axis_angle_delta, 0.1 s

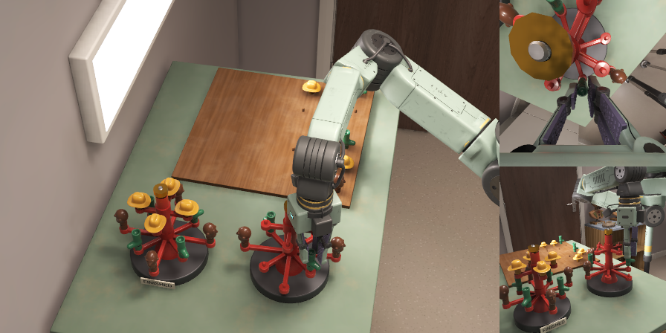R 555 283 125, 0 0 -100, -77 -64 0, 18. Base. Camera 300 1208 1320, 26 -65 -71, -93 -36 -2

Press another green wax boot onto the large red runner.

position: 0.0 0.0 -0.5; gripper: 0.0
base: 0.0 0.0 0.0
